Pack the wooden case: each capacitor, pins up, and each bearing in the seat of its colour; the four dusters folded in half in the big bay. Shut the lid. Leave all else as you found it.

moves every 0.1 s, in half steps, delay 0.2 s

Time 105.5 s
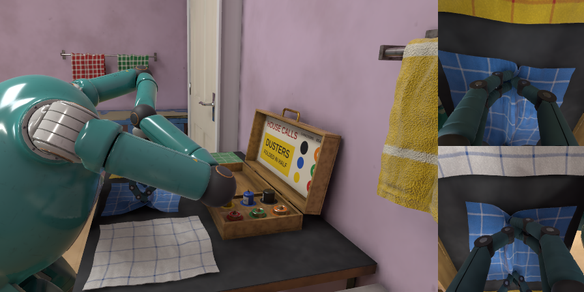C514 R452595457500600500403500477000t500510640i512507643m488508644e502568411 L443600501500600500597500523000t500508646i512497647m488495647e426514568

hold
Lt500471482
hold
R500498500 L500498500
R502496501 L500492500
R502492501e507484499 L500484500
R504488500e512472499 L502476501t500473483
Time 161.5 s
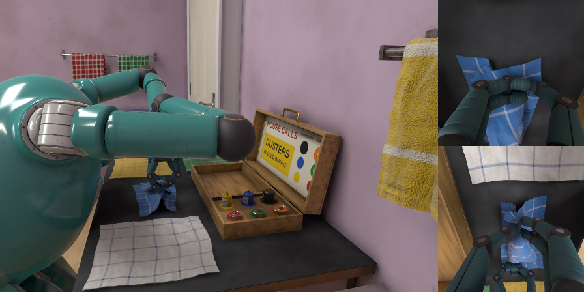C514 R467588458500600500403500476000t500504644i512523646m488519645e510537398 L455601498495600498597505523000t500529640i512517619m488517619e432514563

hold
hold
L502502501
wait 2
L502496501
L502492501
L500484500
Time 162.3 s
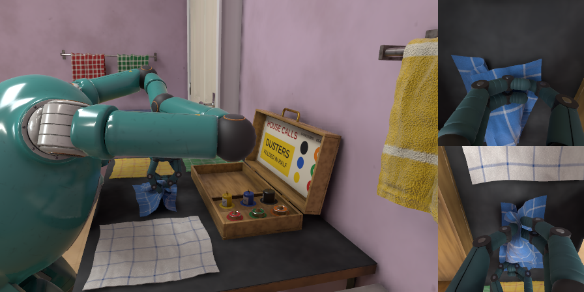C514 R467588458500600500403500476000t500504644i512523646m488519645e510537398 L456601498495600498597505524000t500529640i512517619m488517619e432514563

L498478499
L496476498501498498500t500501500
L493478495501494498500
L492478492501492498500e496476494
L491478492503490499500e499476493
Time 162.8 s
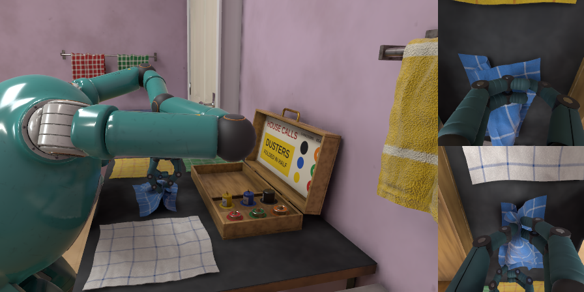C514 R467588458500600500403500476000t500504644i512523646m488519645e510537398 L456596498496600499597504525000t500533641i512517619m488517619e430511563

L489480491503490499500
L491480492502490496500
L489482491501490498500
L489480491501492498500
L491482492501492498500
